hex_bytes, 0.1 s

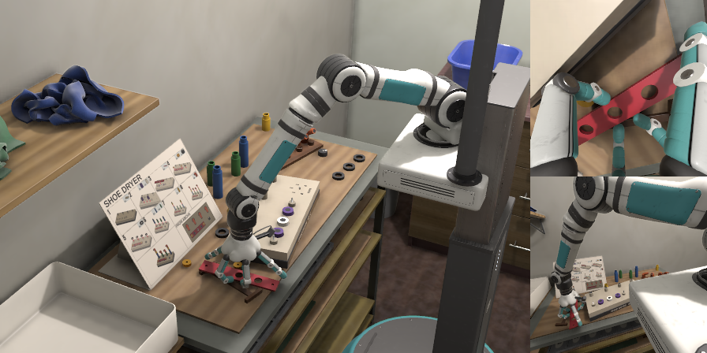R -69 1354 1640, -4 100 2, -33 0 -94, 46, tips 0 -32 132, 113 -37 129, 18 25 133, -18 25 133, -112 -36 130. Base. Camera 1370, 0 53 85, 100 0 0

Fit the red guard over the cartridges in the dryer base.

804803805800800800BFF8008168018008008007F67EC7FF8107EB803800800800800800800
